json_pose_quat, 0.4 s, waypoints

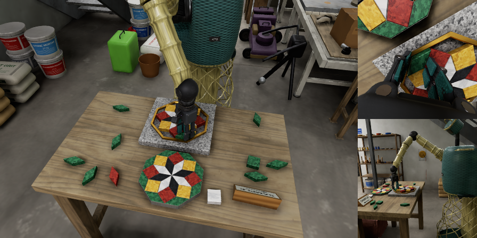R 723 -201 70, -1 0 -100, -86 -50 0, 40. Base. Camera 1458 -282 852, -72 5 -69, 6 100 1
{"arm": {"position": [0.723, -0.201, 0.070], "rotation": [0.001, 0.867, -0.498, -0.003], "gripper": 0.040}, "base": [0.000, 0.000, 0.000]}

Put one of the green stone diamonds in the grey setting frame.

{"arm": {"position": [0.724, -0.201, 0.082], "gripper": 0.013}}
